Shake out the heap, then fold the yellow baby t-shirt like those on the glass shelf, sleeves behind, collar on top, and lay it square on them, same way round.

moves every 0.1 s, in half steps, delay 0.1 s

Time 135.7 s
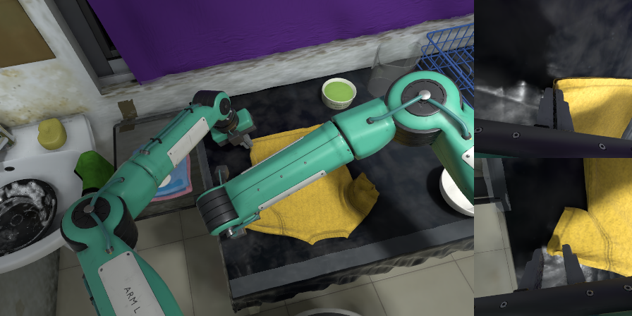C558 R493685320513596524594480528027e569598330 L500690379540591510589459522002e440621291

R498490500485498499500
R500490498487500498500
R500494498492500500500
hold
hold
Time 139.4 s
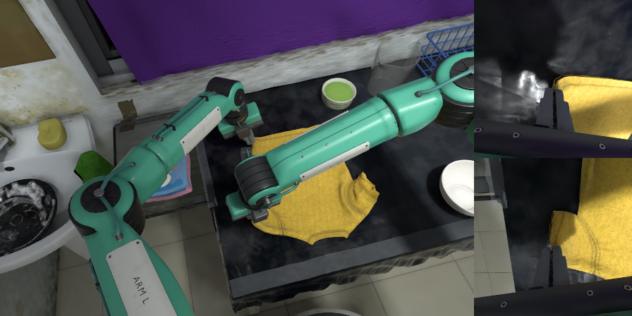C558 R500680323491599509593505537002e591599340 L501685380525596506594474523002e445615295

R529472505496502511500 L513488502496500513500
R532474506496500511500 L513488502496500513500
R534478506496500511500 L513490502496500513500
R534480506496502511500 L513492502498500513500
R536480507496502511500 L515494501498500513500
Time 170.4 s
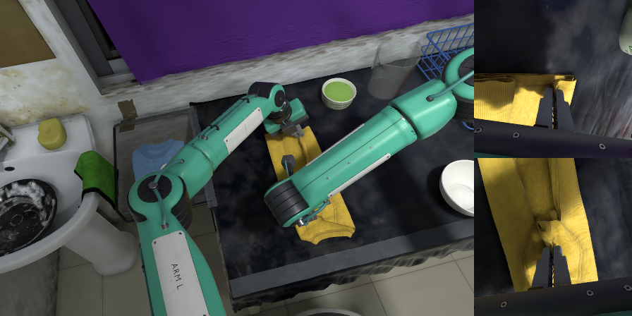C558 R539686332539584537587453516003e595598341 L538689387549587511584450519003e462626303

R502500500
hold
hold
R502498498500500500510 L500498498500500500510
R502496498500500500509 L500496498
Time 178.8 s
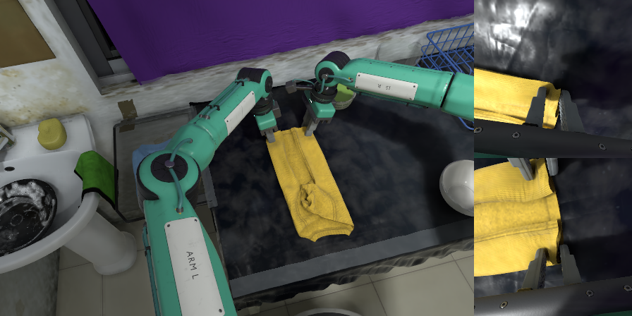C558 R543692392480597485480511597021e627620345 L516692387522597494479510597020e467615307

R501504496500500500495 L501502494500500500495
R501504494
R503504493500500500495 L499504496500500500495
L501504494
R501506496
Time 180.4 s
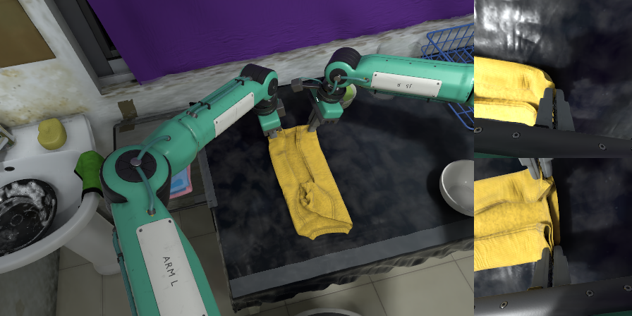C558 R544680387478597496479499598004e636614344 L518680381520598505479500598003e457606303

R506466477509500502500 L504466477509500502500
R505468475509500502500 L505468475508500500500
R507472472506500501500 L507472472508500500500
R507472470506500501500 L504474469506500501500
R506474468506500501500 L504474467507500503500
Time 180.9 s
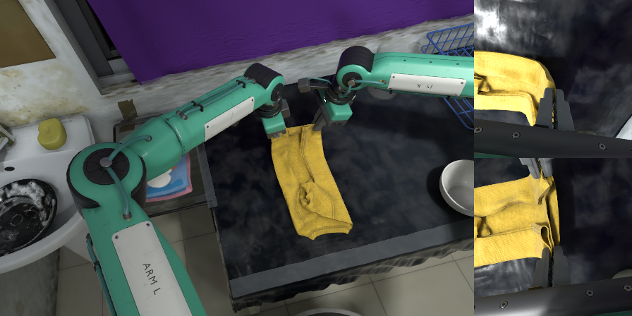C558 R546672380476597503480492598004e643608343 L519672375519597513479492597003e450598299

R506478466509500502500e519480494 L506476468509500502500
R506480466509500502500e519482494 L508480466508502500500e485476487
R507480464506500501500 L507480464506502501500e485474487
R507480464506500501500 L507478462509500502500
R509482460509500502500 L507484460509500502500
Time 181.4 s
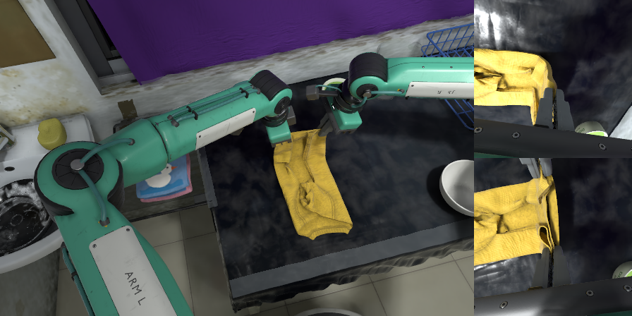C558 R547666372475596510480485597004e649603342 L521666366517597519480485597003e445591295

R508482458509500502500 L506482458508500500500
R508484458508500500500 L508484456508500500500
R508486456508500500500 L510486455509500502500
R508488456509500502500 L508490458507500503500e491478487
R510492457509500502500 L508492458507500503500
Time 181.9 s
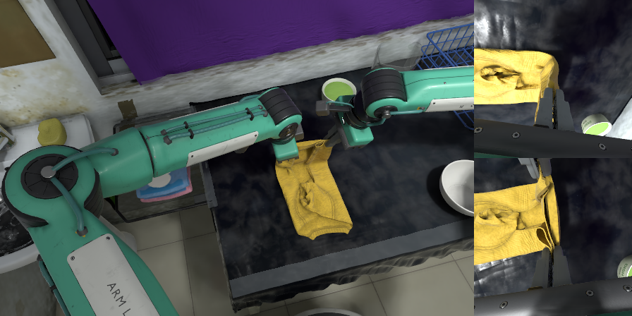C558 R550663361473595517480477595004e655600340 L523663355516595527480477595003e441586290

R510496457509498502500 L510496455509500502500
R508500458508500500500 L510498455508500500500
R508502456508500500500 L508502456508500500500
R508502456509500502500e509494496 L508502456509500502500
R510502455509500502500e507498497 L508504456509500502500
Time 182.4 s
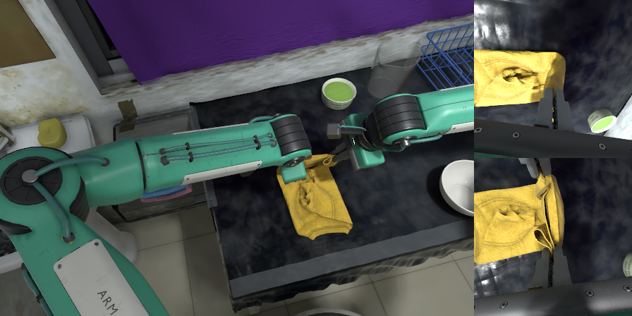C558 R552663349472593525480469593004e659599338 L525663344514593534480469593003e438582287

R508502458508500500500e502502500 L508504458509500502500
R509506460506500501500e502506500 L509506460508500500500
R507508462509500502500 L507506462508500500500
R507508464509500502500 L507508464509500502500
R507510464508500500500 L507510464509500502500
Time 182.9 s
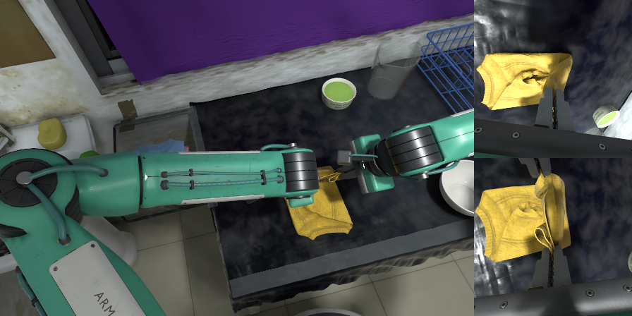C558 R554665338470590532481461590004e660600338 L527665333513590541481461590003e437582286

R508512466506500501500 L508512466507500503500
R506516466509500502500 L506516466506500501500
R504518469509500502500 L506520468508500500500e503514507
R505520471508500500500 L505522471509500502500
R505522475508500500500 L505522475509500502500
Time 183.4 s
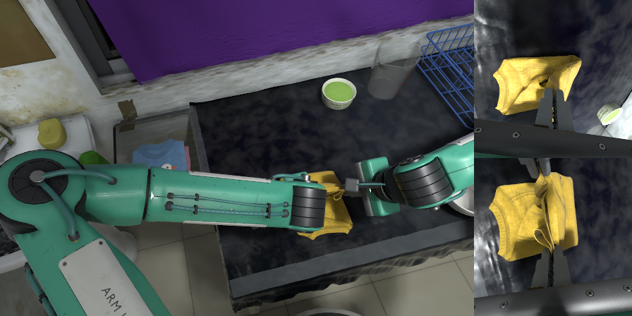C558 R556670330469587539482455587004e659605338 L529670324511587547481455587003e439585288

R504522477509500502500e491518506 L506522477509500502500
R504526479509500502500 L504526479509500502500
R503528481509500502500 L503528483509500502500
R503532483509500502500 L503532483511502502500
R503534485511500502500 L503534485511500502500
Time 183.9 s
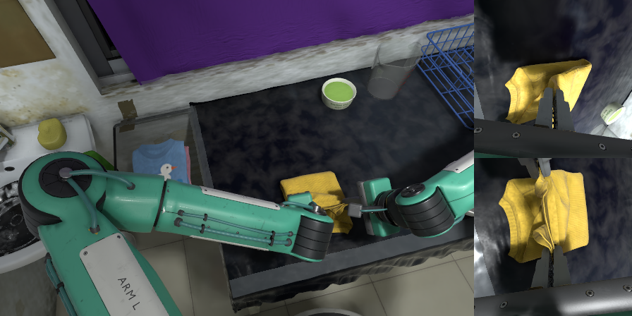C558 R557677325467583545483448583004e656612339 L530677320510583554483448583003e441593292

R502534487511500502500 L501534485511500502500
R502532487509500502500 L502532487508500500500
R502526489506500501500 L502528489508500500500
R502520491506500501500e492516501 L502522491506500501500e510522510
R501512494 L503510493504500501500
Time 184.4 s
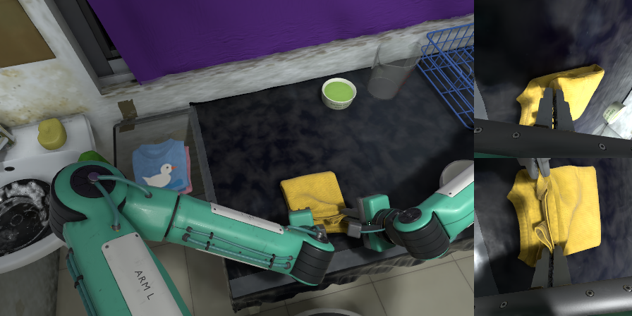C558 R558685323466580550483442580004e654619339 L531685317509580560483442580003e442602294

L499502496
hold
hold
hold
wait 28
R500498500494500499510 L500498500494500499510
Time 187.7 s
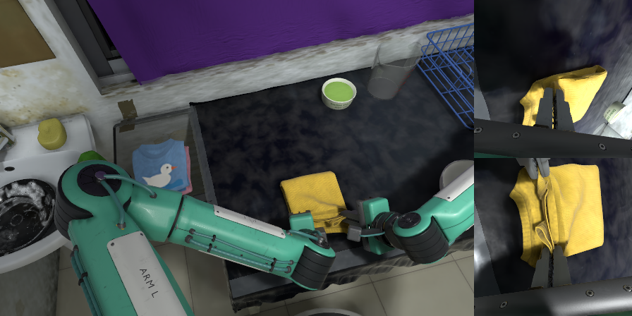C558 R558686322466579551483441579004e653620339 L531686317508579561483441579003e444603295

R500498500487500496514 L500498500485500497515
R500496500481500496500 L500496500479500496500
R500496498475500495509 L500496498475500495509
R500496500475500495500 L500496500475500495500
R498496498475500495509 L500494500477500494509
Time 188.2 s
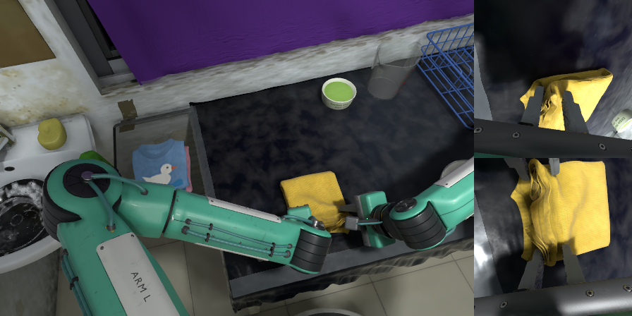C558 R558686323469586540482453587027e656616339 L531686317511587549481454587027e441598293

R498498498479500496500 L500496498479500496500
R500496498485500497500 L502496498483500497500
R501498494491500498500 L503498495491500498500
R502500487496500499500 L504500489496500499500
R503502481496500499500e496498501 L504502481e505498503
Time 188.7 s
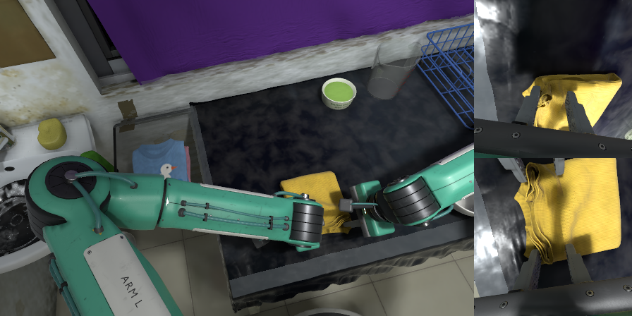C558 R557685323472593525480469593036e657613339 L531685317514593534480469593036e440594291

R506502477e496500501 L506502477498500500500
R505500475e498500502 L507500474
R505500475498500500500 L508500476498500498500
R504502479 L506502480
R503500483498500498503 L503500485498500498503
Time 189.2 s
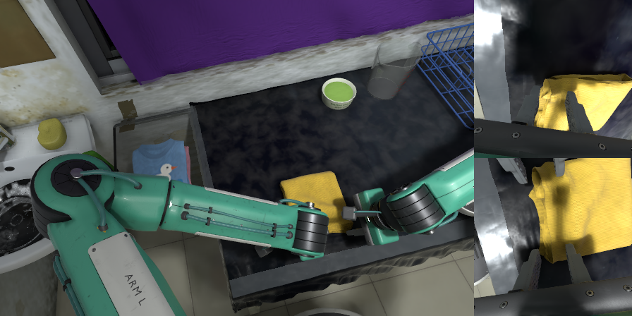C558 R559686317472593523480471594036e657613339 L533686312514594532480471594036e441594292

R500494492498500498500 L502494491496500501500
R499486496496500499504 L499486496496500501500
R502476500496500499500 L500476498496500499500
R504466499496500499500 L497468496496500499503
R502462500496500499500 L497462496496500499500
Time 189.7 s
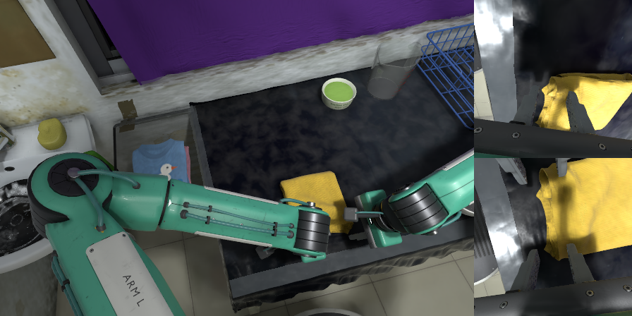C558 R559683315473594519480475595040e657610339 L533682310515595528480475595042e440591291

R502462500494500499504 L498462498494500499500
R502468500 L498468500
R502474498498500498500 L498476498496500499500
R502484498 L500484498
R500494498498500500500 L500494498500500500503
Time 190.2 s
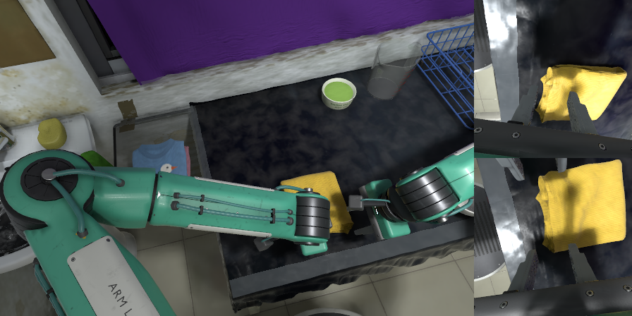C558 R560675315474595516480479596044e659606338 L533675310516596524480479596042e439586289

hold
hold
L500498498
hold
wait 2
R495496517496500499500e500490498 L495498517496500499500
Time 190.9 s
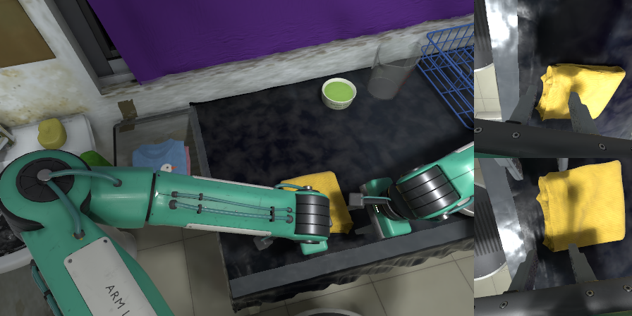C558 R560674315474595515480479596044e659606338 L533674310516596524480479596045e439586288

R491494538491500498500e504486497 L491496538491500498500
R487494558489500498500e504490497 L486494556487500496500e497496494
R484494564485500497500e502496500 L485492562485500497500
R484494564485500497500e496494503 L484492564485500497500
R485496560485500497500 L485496560485500497500
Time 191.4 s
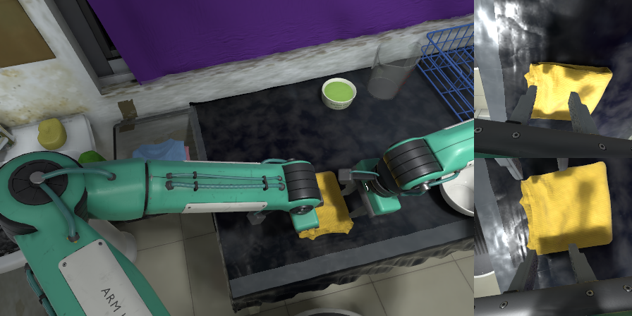C558 R557673328476597505480490597044e660603338 L530673322518597514479489597045e438585287

R486500556487500496500 L486500556487500496500
R487506551487500498500 L489506549487500498500
R489512547489500498500 L491514547489500498500
R489516547489500498500 L491518547489500498500e516524517
R488520543489500498500 L490518543489500498500
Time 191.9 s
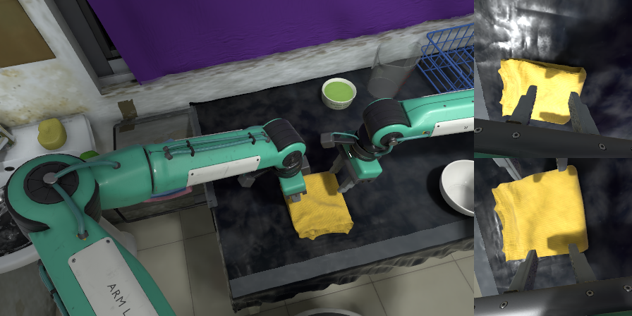C558 R553675343478597493479502598044e655606340 L526675337521598502480502598045e440592291

R491520538489500498500 L491520538489500498500
R494518532493500497500 L494518532491500498500
R494514523496500499500 L495514525494498499500
R496506511 L496506513
R498500502498500500500 L498500502500500500500
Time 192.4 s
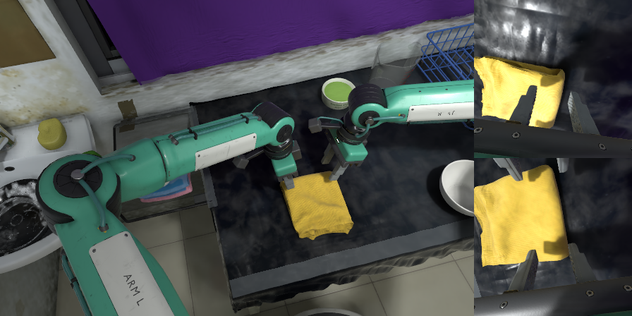C558 R551680352480597486479510597044e651609341 L524679346523597494479510597045e443597294

hold
hold
R500506500502500500492 L502508498500500500491
R502516500 L504518497
R502526500 L504526499
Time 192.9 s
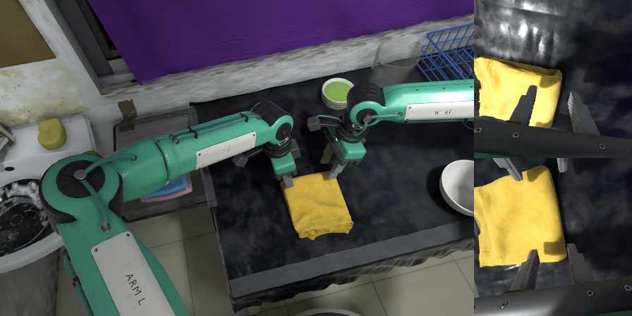C558 R551680352480597485479510597036e651610341 L524680346523597494479511597037e443598294

R502530500 L502530500
R502532500 L502532498e510516508
R502532502 L504532497
R502528500 L504526499
R502522500 L502522498
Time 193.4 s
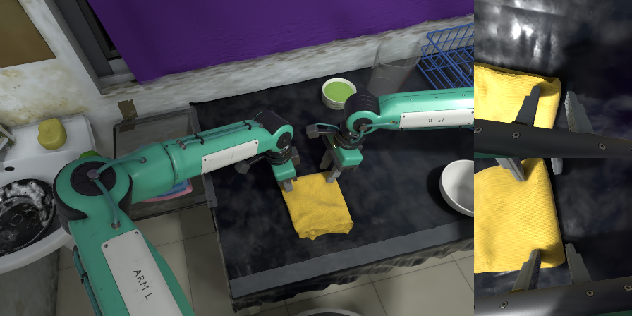C558 R551689353480597486479510597036e650614341 L525689346523597494479511597036e445602296

R500510500 L502512498
R500504498500500500500
hold
hold
hold
R501502496500500500491 L501504496502500500491
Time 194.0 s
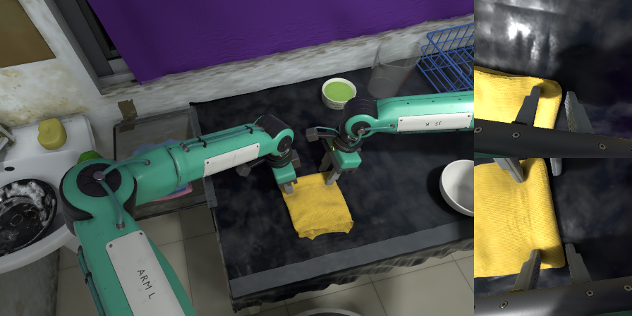C558 R551691353480597485479511597036e650615341 L525691346523597494479511597036e445603296

R502502491500500500482 L500504492502500500482
R502504489 L500504490
R502506491502500500491 L500506490500500502491
R504506489 L502506489
R504506489500500500494 L502506489500500500495
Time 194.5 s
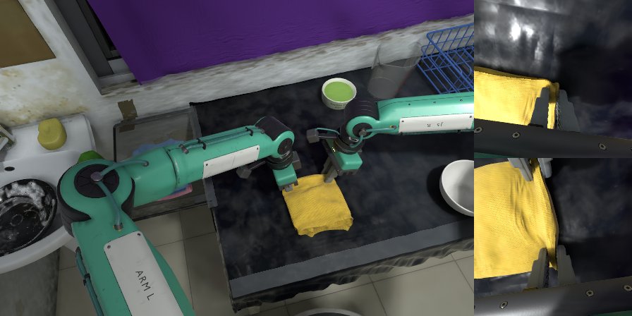C558 R552691351480597486479510597011e651615341 L526691345522597494479510597011e445603296

R504508489500500500494 L502506487500500500495
R502508489 L502506487
hold
hold
hold
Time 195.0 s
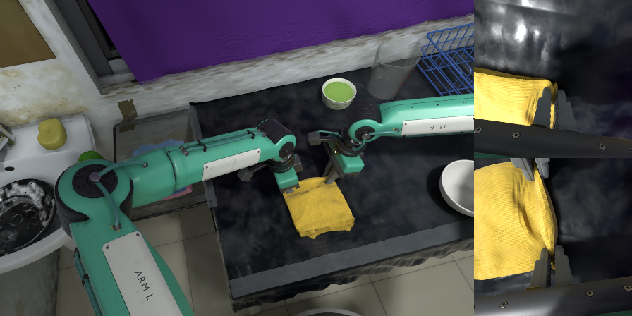C558 R552691350479597486479510597007e652615341 L526691343523597495479510597007e444603295

R503496493e496494501 L499496494
R503484493e498486502 L499484494
R501470496 L499470494e497482496
R501458496502500500500 L499458496502500500500
R501446496 L502446498
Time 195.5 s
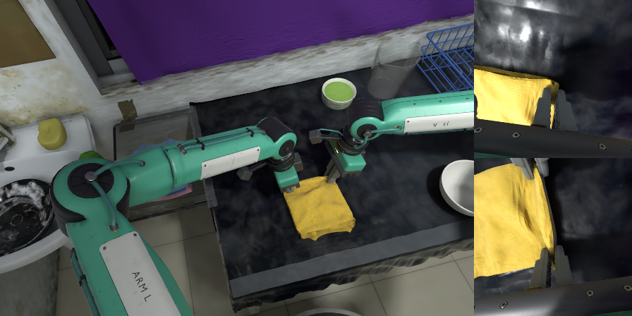C558 R552685350479597486479509597007e652611341 L526685343523597495479510597007e443599294

R501452496502500500500 L501452494502500502500
R500448500504500499500 L500446500504500501500
R500444500504500501500 L500444500504500501500
R500438498506500501500 L500438498506500501500e496464491
R500434498508500500500 L500434498506500501500e496460489
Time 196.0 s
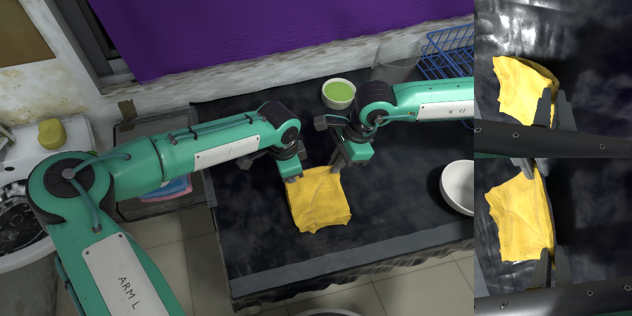C558 R553673349479597489479507598007e654606340 L526673342522598498479507598007e442593292

R498430500509500502500 L498430500509500502500e495460487
R498430502509500502500 L498432500509500502500e495464487
R498432500511500502500 L498432502509500502500e495464487
R498432500511500502500 L498432502511500502500e495464485
R494434503511498502500 L494432503511500502500e495464483
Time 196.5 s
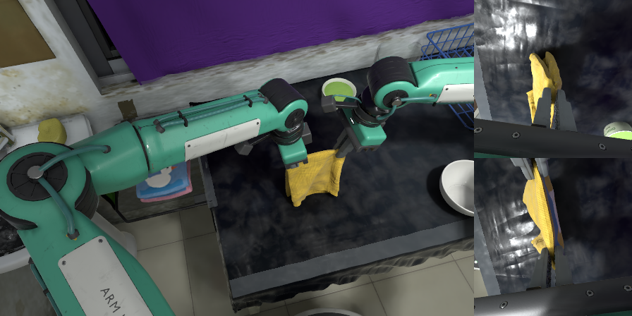C558 R552653350477597498480497598007e656594338 L526653343520598507479497598007e440580288

R493432507510498500500 L491432506511500502500
R488432510511498502500 L489432508511498502500
R486436511509498502500 L488436510511498502500
R488444510509498502500 L487444509509498502500
R490454510508498500500 L489454508507498503500
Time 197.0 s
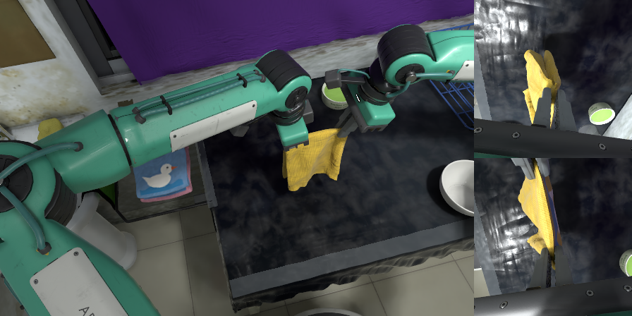C558 R549638352476597505478489597007e655588338 L523637345518597516478488597007e439573283

R495474505 L494474503e501486494
R498490500502500502500 L498492500502500500500
hold
hold
hold
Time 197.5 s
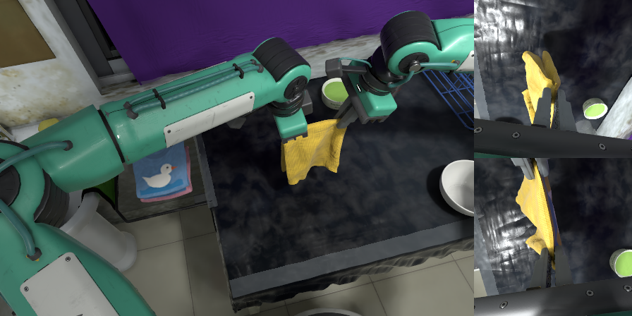C558 R548633353475596508478486596007e654585337 L522633346517597518478486596007e438570282

hold
hold
L500498498
hold
hold
